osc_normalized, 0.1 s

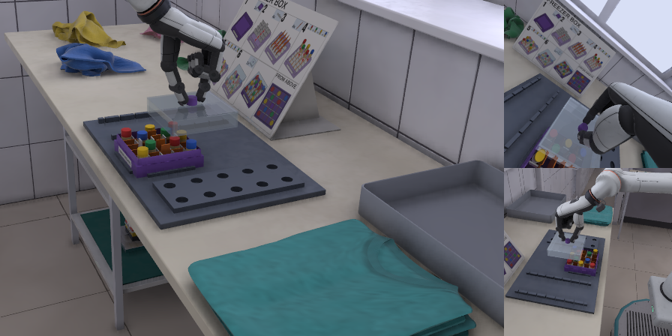R 651 76 1004, 5 0 -100, 100 1 5, 7, tips 21 44 177, 23 82 179, 9 64 92, -14 60 82, -31 59 75. Base. Camera 138 -1096 1460, 44 79 -43, 88 -47 5

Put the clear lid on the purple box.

[-0.120, -0.002, -0.008, 0.000, 0.000, 0.000, 1.00, 0.000, 0.000, 0.000, 0.000, 0.000, 0.000, 0.000, 0.000, 0.000, 0.000, 0.000, 0.000, 0.000, 0.000, 0.000, 0.000, 0.000, 0.000]
